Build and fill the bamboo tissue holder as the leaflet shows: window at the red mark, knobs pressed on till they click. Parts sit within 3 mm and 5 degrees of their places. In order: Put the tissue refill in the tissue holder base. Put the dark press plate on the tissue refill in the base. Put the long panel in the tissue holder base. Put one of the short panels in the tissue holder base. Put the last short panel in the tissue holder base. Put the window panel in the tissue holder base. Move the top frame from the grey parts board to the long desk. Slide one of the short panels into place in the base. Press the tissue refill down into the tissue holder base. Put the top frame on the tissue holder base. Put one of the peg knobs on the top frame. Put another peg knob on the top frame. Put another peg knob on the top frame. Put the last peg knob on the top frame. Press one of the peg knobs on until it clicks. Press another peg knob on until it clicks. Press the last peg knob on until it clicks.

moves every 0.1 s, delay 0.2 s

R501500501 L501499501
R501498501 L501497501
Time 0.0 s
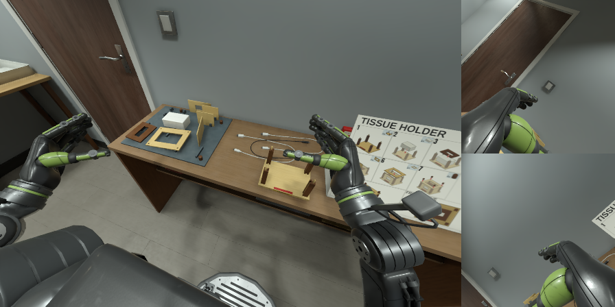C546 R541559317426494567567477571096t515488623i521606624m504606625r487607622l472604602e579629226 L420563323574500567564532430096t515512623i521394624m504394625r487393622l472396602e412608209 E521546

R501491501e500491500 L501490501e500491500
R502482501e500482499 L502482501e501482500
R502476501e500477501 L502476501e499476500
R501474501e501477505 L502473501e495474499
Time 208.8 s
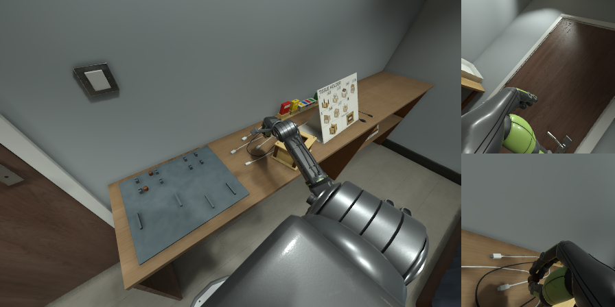C546 R546624404500593537495463593009t515534624i524557626m506558625r490543556l478542551e578616301 L378563203476500597592532522096t515512623i521394624m504394625r487393622l472396602e475609142 E460545

R550495504495501499500
R550496504493501499500
R549497504492500500500
R549498505491500501500
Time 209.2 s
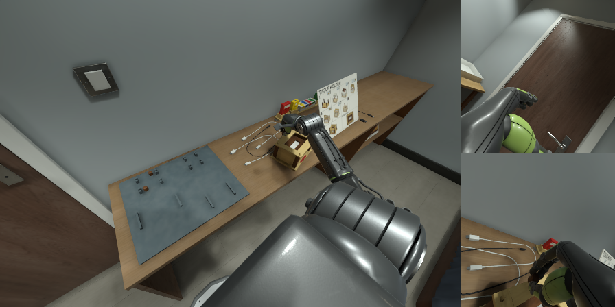C546 R568623405503595531495469595009t515534624i524557626m506558625r490543556l478542551e589608299 L378563203476500597592532522096t515512623i521394624m504394625r487393622l472396602e475609142 E460545

R548498505489500501500
R548498504488500501500
R548498504488500502500
R544500504488500502500
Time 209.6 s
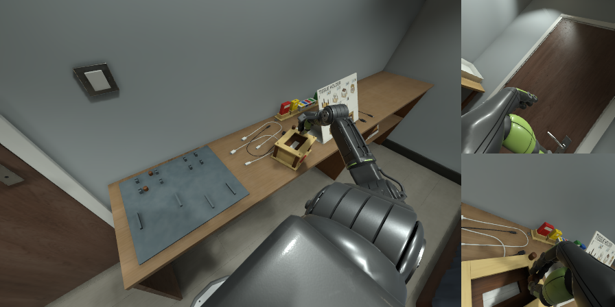C546 R590622407502599516495484599009t515534624i524557626m506558625r490543556l478542551e596599302 L378563203476499597592532522096t515512623i521394624m504394625r487393622l472396602e474609142 E460545

R529504503492501501500
R514509501
R504507500499500499500
hold
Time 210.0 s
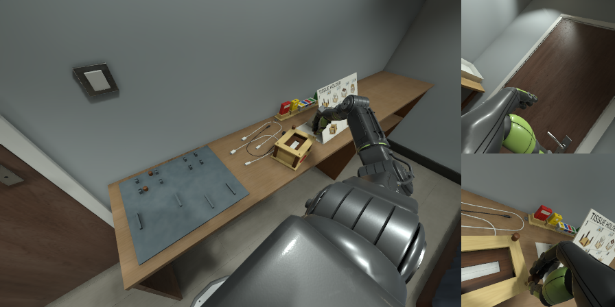C546 R606624407499600502495498600009t515534624i524557626m506558625r490543556l478542551e597588309 L378563203476500597592532522096t515512623i521394624m504394625r487393622l472396602e474608141 E460545

hold
Rt501516495i498488495m500494498
hold
hold
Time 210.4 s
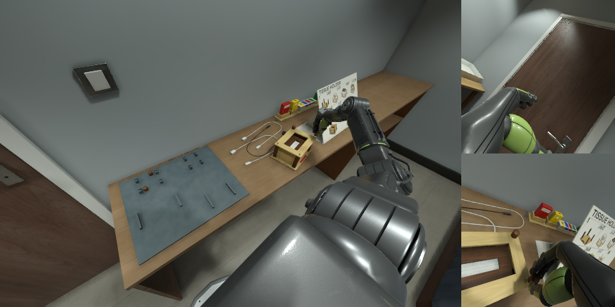C546 R606625407499600502495498600009t515534624i524557626m506558625r490543556l478542551e597588309 L378563203476500597592532522096t515512623i521394624m504394625r487393622l472396602e474609142 E460545

R497499500
Rt504517494i497491496
hold
R498499500
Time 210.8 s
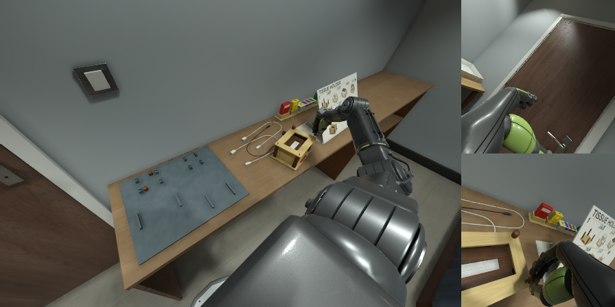C546 R606625407499600502495498600009t513533624i524556625m507558625r490543556l478542551e597588309 L378563203476500597592532522096t515512623i521394624m504394625r487393622l472396602e474609142 E460545

hold
hold
R498500501
R498501501
